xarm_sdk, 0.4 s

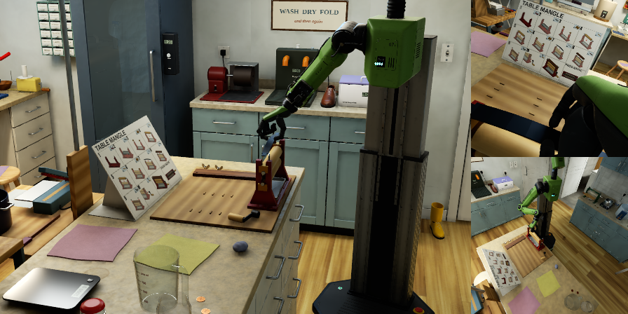R 369 -340 224, 31 10 -95, 28 -96 -1, 11, tips 17 28 108, 18 62 109, 6 45 63, -10 43 55. Base. Camera 2181 571 889, -81 -48 -34, -50 86 -1
arm.set_servo_cartesian([368.9, -340.5, 224.4, -179.4, -18.7, 15.9])
arm.set_gripper_position(94)
arm.move_thumb(16.9, 28.3, 107.6)
arm.move_index(17.6, 62.4, 109.0)
arm.move_middle(6.3, 45.4, 62.5)
arm.move_ring(-9.9, 42.8, 55.3)
base.move(0.0, 0.0, 0.0)

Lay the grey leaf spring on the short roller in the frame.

arm.set_servo_cartesian([368.9, -339.7, 200.5, -177.2, -19.2, 14.5])
arm.set_gripper_position(0)
arm.move_thumb(16.9, 34.5, 103.5)
arm.move_index(19.6, 50.5, 102.3)
arm.move_middle(6.3, 44.6, 63.1)
arm.move_ring(-9.9, 42.9, 55.3)
